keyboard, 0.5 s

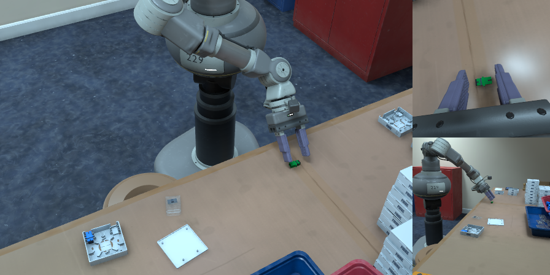R 231 885 865, 27 75 -60, -92 0 -40, 44. Camera 926, -1 69 73, 100 1 0

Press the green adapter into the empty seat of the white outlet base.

> f12 s1
